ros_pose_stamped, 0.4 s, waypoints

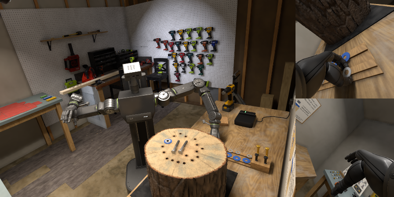R 420 -369 1100, 64 0 -77, 77 0 64, 81, tips 13 -10 103, 18 89 104, 3 90 105, -11 90 102, -24 88 86. L 327 498 722, 0 0 -100, -92 39 0, 27, tips 13 -20 104, 20 -59 105, 5 -60 105, -8 -34 55, -18 -33 50. Base. Camera 1349 65 1566, -92 2 -38, 7 99 -12
right_pose: {position: {x: 0.4198, y: -0.3694, z: 1.0997}, orientation: {x: 0.664, y: 0.665, z: 0.241, w: 0.242}}
right_gripper: {position: 0.0806}
right_thumb: {thumb_x: 0.0126, thumb_y: -0.0104, thumb_z: 0.1033}
right_index: {index_x: 0.0177, index_y: 0.0890, index_z: 0.1043}
right_middle: {middle_x: 0.0033, middle_y: 0.0896, middle_z: 0.1053}
right_ring: {ring_x: -0.0105, ring_y: 0.0899, ring_z: 0.1022}
right_little: {little_x: -0.0237, little_y: 0.0879, little_z: 0.0857}
left_pose: {position: {x: 0.3272, y: 0.4978, z: 0.7223}, orientation: {x: -0.550, y: 0.835, z: 0.001, w: 0.000}}
left_gripper: {position: 0.0273}
left_thumb: {thumb_x: 0.0130, thumb_y: -0.0196, thumb_z: 0.1041}
left_index: {index_x: 0.0202, index_y: -0.0594, index_z: 0.1050}
left_middle: {middle_x: 0.0052, middle_y: -0.0596, middle_z: 0.1048}
left_ring: {ring_x: -0.0080, ring_y: -0.0339, ring_z: 0.0553}
left_little: {little_x: -0.0180, little_y: -0.0330, little_z: 0.0502}
base: {forward: 0.0000, left: 0.0000, turn_left: 0.000}

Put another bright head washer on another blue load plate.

right_pose: {position: {x: 0.4197, y: -0.3694, z: 1.0997}, orientation: {x: 0.664, y: 0.665, z: 0.241, w: 0.241}}
right_thumb: {thumb_x: 0.0125, thumb_y: -0.0103, thumb_z: 0.1033}
left_gripper: {position: 0.0096}
left_thumb: {thumb_x: 0.0130, thumb_y: -0.0253, thumb_z: 0.1034}
left_index: {index_x: 0.0202, index_y: -0.0554, index_z: 0.1051}
left_middle: {middle_x: 0.0053, middle_y: -0.0557, middle_z: 0.1043}
left_ring: {ring_x: -0.0080, ring_y: -0.0339, ring_z: 0.0543}
left_little: {little_x: -0.0180, little_y: -0.0330, little_z: 0.0487}
base: {forward: 0.0000, left: 0.0002, turn_left: 0.000}
